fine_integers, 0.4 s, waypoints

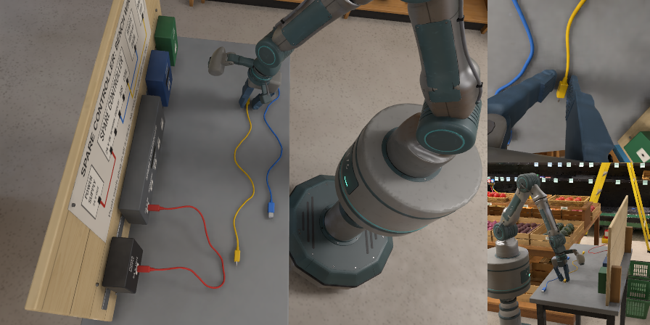R 503 -153 862, 22 0 -98, 98 1 22, 22. Base. Camera 548 491 1801, -5 -43 -90, -99 -6 8
50311,-15341,86236,20960,21159,2286,2199,0,0,0

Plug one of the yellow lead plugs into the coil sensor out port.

50429,-15265,85928,20910,21129,2289,13,3,12,1
